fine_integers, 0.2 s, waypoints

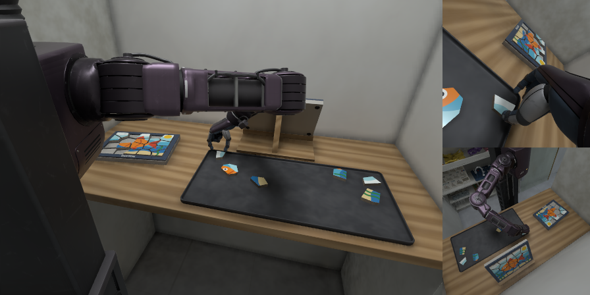R 418 -317 862, 0 3 -100, 24 97 3, 23, tips 13 14 104, 13 64 105, 5 36 62, -8 34 56, -18 33 50. Base. Camera -356 -315 1307, 87 -1 -50, -2 -100 0
41819,-31740,86160,3824,31165,400,2318,1256,1444,10448,1280,6408,10539,523,3634,6244,-829,3371,5567,-1817,3283,5022,0,0,0

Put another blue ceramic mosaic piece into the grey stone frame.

41604,-32285,85507,3813,31181,339,2293,1250,1436,10447,1280,6414,10537,521,3619,6284,-810,3373,5601,-1712,3284,4978,-15,-2,-2
